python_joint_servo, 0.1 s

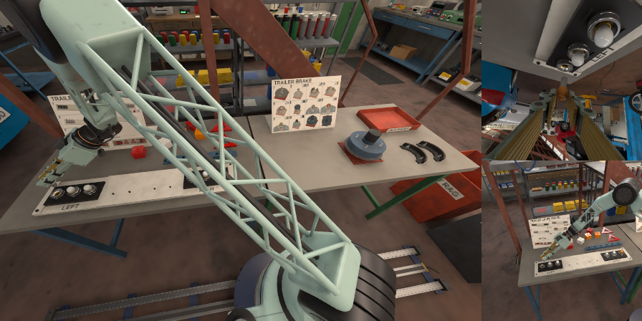R joints -47 52 90 92 51 44, 521 914 133, -29 83 -48, -94 -33 -1, 24. Torso joints 111. Base. Camera 55 198 675, 63 -9 -77, -15 -99 0
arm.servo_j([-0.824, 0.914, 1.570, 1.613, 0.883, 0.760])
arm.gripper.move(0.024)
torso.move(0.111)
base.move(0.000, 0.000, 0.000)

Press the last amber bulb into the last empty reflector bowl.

arm.servo_j([-0.844, 0.963, 1.605, 1.821, 0.906, 0.607])
arm.gripper.move(0.015)
